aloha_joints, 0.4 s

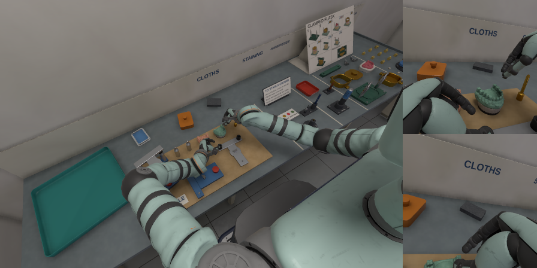R joints 29 20 -33 90 25 -78 106, 550 -115 106, 25 40 -88, 86 -52 0, 5, tips 13 27 104, 13 52 105, 6 37 62. L joints 70 30 -113 82 -32 -32 -151, 482 -20 70, -1 -80 -60, -100 0 1, 15, tips 18 -20 104, 13 -59 105, 5 -37 56. Torso joints 395. Base. Camera 63 234 827, 54 -24 -80, -50 -86 -8
[1.219, 0.521, -1.977, 1.428, -0.566, -0.564, -2.644, 0.19, 0.018, -0.020, 0.104, 0.013, -0.059, 0.105, 0.005, -0.037, 0.056, 0.499, 0.353, -0.569, 1.571, 0.437, -1.355, 1.849, 0.06, 0.013, 0.027, 0.104, 0.013, 0.052, 0.105, 0.006, 0.037, 0.062, 0.395, 0.000, 0.000, 0.000]

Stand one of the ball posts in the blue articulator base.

[1.250, 0.543, -1.985, 1.474, -0.533, -0.572, -2.656, 0.20, 0.014, -0.019, 0.105, 0.012, -0.060, 0.106, 0.005, -0.036, 0.062, 0.499, 0.353, -0.570, 1.570, 0.437, -1.355, 1.849, 0.06, 0.012, 0.027, 0.104, 0.013, 0.052, 0.106, 0.006, 0.037, 0.062, 0.395, 0.000, 0.000, 0.000]
